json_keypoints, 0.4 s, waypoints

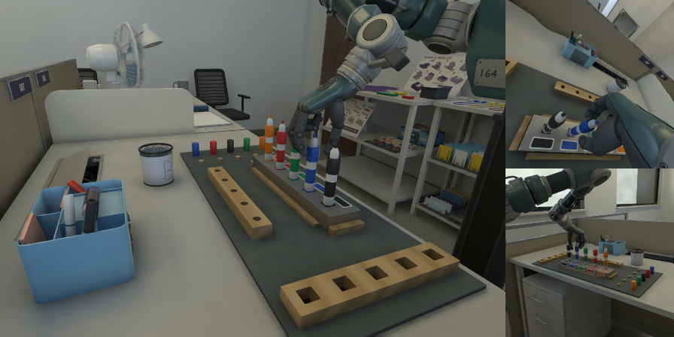R 503 -68 131, 0 0 -100, 94 -34 0, 34, tips 15 22 125, 23 71 125, 6 71 125, -10 40 66, -21 39 59. Base. Camera 840 393 304, -38 -85 -36, -92 40 3
{"arm": {"points": [502.7, -68.0, 251.1, 477.6, -59.0, 131.1, 528.1, -77.3, 131.1], "thumb": [15.0, 22.3, 124.7], "index": [23.3, 70.7, 125.2], "middle": [6.2, 71.2, 125.3], "ring": [-9.8, 39.9, 65.9], "little": [-21.2, 38.7, 59.4]}, "base": [0.0, 0.0, 0.000]}

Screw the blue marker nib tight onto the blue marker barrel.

{"arm": {"points": [501.6, -70.0, 251.1, 476.1, -77.7, 131.1, 527.5, -62.6, 131.2], "thumb": [14.6, 21.7, 124.8], "index": [23.7, 71.5, 125.7], "middle": [6.2, 71.1, 125.2], "ring": [-9.9, 40.0, 65.3], "little": [-21.0, 39.1, 59.3]}, "base": [-0.1, -0.1, 0.000]}
